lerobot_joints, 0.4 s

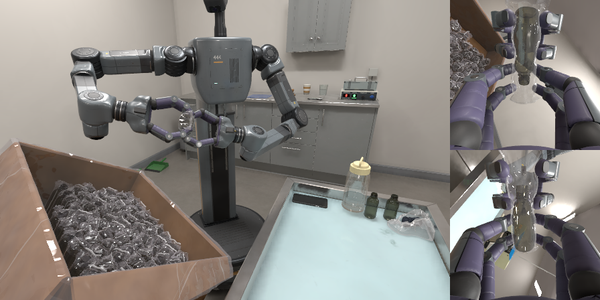R joints 47 93 -71 104 -10 68 45, 520 -270 441, 10 96 -25, -39 27 88, 30, tips 22 -27 176, 22 22 175, -22 23 175, -22 -26 175. L joints 25 20 -64 95 -32 38 -136, 453 -271 411, -9 -96 26, -38 27 89, 27, tips 21 21 176, 22 -25 175, -22 -27 176, -22 25 175. Torso joints 712. Camera 1244 -386 619, -89 29 -36, 32 95 -3
{"right_j1.pos": 46.8, "right_j2.pos": 93.5, "right_j3.pos": -71.4, "right_j4.pos": 104.3, "right_j5.pos": -10.3, "right_j6.pos": 67.6, "right_j7.pos": 44.8, "right_grip.pos": 20, "right_thumb_x.pos": 21.9, "right_thumb_y.pos": -26.9, "right_thumb_z.pos": 175.6, "right_index_x.pos": 22.1, "right_index_y.pos": 22.3, "right_index_z.pos": 175.1, "right_middle_x.pos": -22.1, "right_middle_y.pos": 23.0, "right_middle_z.pos": 174.8, "right_ring_x.pos": -22.1, "right_ring_y.pos": -25.8, "right_ring_z.pos": 175.5, "left_j1.pos": 25.1, "left_j2.pos": 20.4, "left_j3.pos": -63.9, "left_j4.pos": 95.0, "left_j5.pos": -32.3, "left_j6.pos": 38.3, "left_j7.pos": -135.7, "left_grip.pos": 18, "left_thumb_x.pos": 21.5, "left_thumb_y.pos": 21.0, "left_thumb_z.pos": 176.1, "left_index_x.pos": 22.1, "left_index_y.pos": -25.2, "left_index_z.pos": 175.4, "left_middle_x.pos": -22.1, "left_middle_y.pos": -26.7, "left_middle_z.pos": 175.6, "left_ring_x.pos": -22.1, "left_ring_y.pos": 25.1, "left_ring_z.pos": 175.3, "t1.pos": 712.1}

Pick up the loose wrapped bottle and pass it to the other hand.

{"right_j1.pos": 46.8, "right_j2.pos": 93.5, "right_j3.pos": -71.4, "right_j4.pos": 104.3, "right_j5.pos": -10.3, "right_j6.pos": 67.7, "right_j7.pos": 44.9, "right_grip.pos": 9, "right_thumb_x.pos": 22.0, "right_thumb_y.pos": -16.7, "right_thumb_z.pos": 172.7, "right_index_x.pos": 22.1, "right_index_y.pos": 8.7, "right_index_z.pos": 170.6, "right_middle_x.pos": -22.1, "right_middle_y.pos": 7.9, "right_middle_z.pos": 169.9, "right_ring_x.pos": -22.1, "right_ring_y.pos": -11.2, "right_ring_z.pos": 170.6, "left_j1.pos": 25.0, "left_j2.pos": 20.4, "left_j3.pos": -63.9, "left_j4.pos": 94.9, "left_j5.pos": -32.2, "left_j6.pos": 38.4, "left_j7.pos": -135.7, "left_grip.pos": 48, "left_thumb_x.pos": 22.5, "left_thumb_y.pos": 52.2, "left_thumb_z.pos": 176.2, "left_index_x.pos": 22.1, "left_index_y.pos": -52.5, "left_index_z.pos": 176.5, "left_middle_x.pos": -22.1, "left_middle_y.pos": -52.0, "left_middle_z.pos": 176.7, "left_ring_x.pos": -22.1, "left_ring_y.pos": 52.8, "left_ring_z.pos": 176.4, "t1.pos": 712.1}
